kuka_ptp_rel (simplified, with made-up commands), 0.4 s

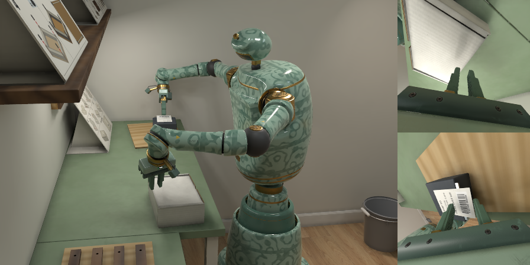R joints 88 91 -88 79 153 -100 -160, 396 -539 98, 6 50 -87, -10 -86 -50, 43. L joints 93 58 -82 79 137 -98 -25, 559 336 123, 1 -40 -92, 96 25 -10, 19. Torso joints 259. Base. Camera 727 1624 766, -22 -92 -33, -97 23 2

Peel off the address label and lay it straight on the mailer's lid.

R: PTP_REL {A1 1.24, A2 0.45, A3 2.28, A4 0.07, A5 1.30, A6 -4.15, A7 3.60}
R: GRIP(0.0)
L: PTP_REL {A1 0.10, A2 -0.09, A3 -0.04, A4 0.13, A5 -0.08, A6 -0.01, A7 0.25}
